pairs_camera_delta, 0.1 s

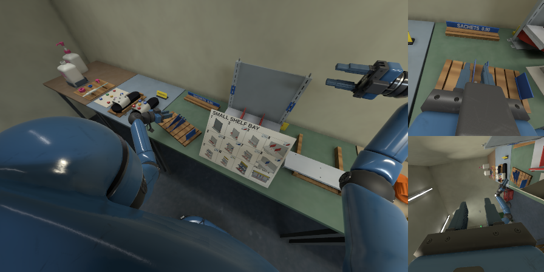R 429 -199 446, -86 -35 37, 8 62 78, 40. L -234 -147 910, 62 -26 74, 73 54 -42, 28. Base. Camera 746, 0 -62 -79

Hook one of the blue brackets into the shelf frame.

R: position x=+0 y=+0 z=+0 | L: position x=+3 y=+1 z=+4 rotation rx=-0.3 ry=+0.0 rz=+0.0 | base forward=+0 left=+0 turn_left=+0.0
